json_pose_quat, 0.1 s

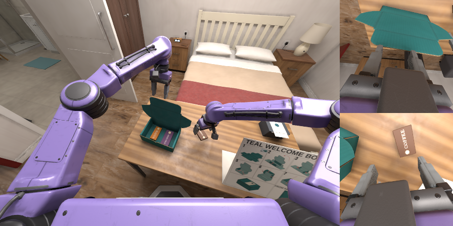R 459 -195 123, 11 2 -99, 26 -97 1, 88. L 568 52 310, -24 10 -97, -38 -93 0, 56. Base. Head 0 52. Camera 125 0 717, 62 0 -79, 0 -100 0
{"right": {"position": [0.459, -0.195, 0.123], "rotation": [0.004, -0.990, -0.132, -0.058], "gripper": 0.088}, "left": {"position": [0.568, 0.052, 0.310], "rotation": [0.026, -0.973, 0.192, 0.128], "gripper": 0.056}, "base": [0.000, 0.000, 0.000], "head": [-0.001, 0.907]}

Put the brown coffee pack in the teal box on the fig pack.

{"right": {"position": [0.490, -0.217, 0.095], "rotation": [0.003, -0.984, -0.175, -0.018]}, "left": {"position": [0.569, 0.052, 0.309], "rotation": [0.026, -0.973, 0.192, 0.129]}, "head": [0.001, 0.907]}
